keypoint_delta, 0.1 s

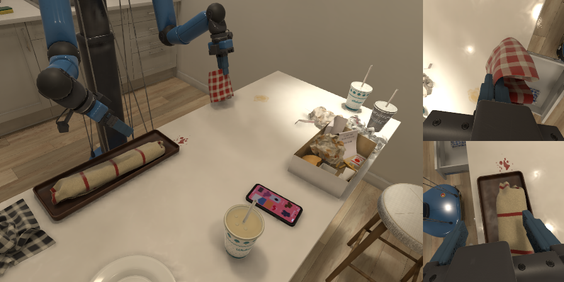R -240 514 686, 48 78 39, 72 -10 -69, 94. L 98 486 1074, 25 94 -24, -71 35 62, 6. Base. Camera 1560, 6 63 78, 100 -9 0

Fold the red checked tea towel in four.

R500500500 L500500500503499497497502503 B500500500
